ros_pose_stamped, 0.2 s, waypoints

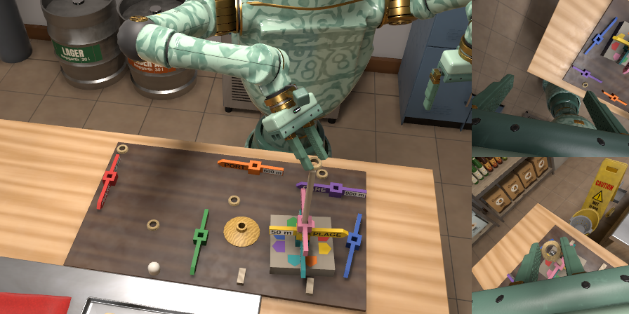R 587 -81 1120, 57 42 -71, 60 -80 0, 32. L 481 240 1153, 0 0 -100, 0 -100 0, 110. Base. Camera 1270 -294 1890, -67 6 -74, 9 100 -1
right_pose: {position: {x: 0.5871, y: -0.0805, z: 1.1203}, orientation: {x: -0.876, y: -0.292, z: -0.364, w: 0.119}}
right_gripper: {position: 0.0318}
left_pose: {position: {x: 0.4810, y: 0.2405, z: 1.1529}, orientation: {x: 1.000, y: 0.000, z: -0.002, w: 0.000}}
left_gripper: {position: 0.1100}
base: {forward: 0.0000, left: 0.0000, turn_left: 0.000}

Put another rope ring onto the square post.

right_pose: {position: {x: 0.5862, y: -0.0813, z: 1.0991}, orientation: {x: -0.877, y: -0.292, z: -0.364, w: 0.119}}
right_gripper: {position: 0.0228}
left_pose: {position: {x: 0.4809, y: 0.2404, z: 1.1530}, orientation: {x: 1.000, y: 0.000, z: 0.000, w: 0.000}}
base: {forward: -0.0002, left: -0.0002, turn_left: 0.000}
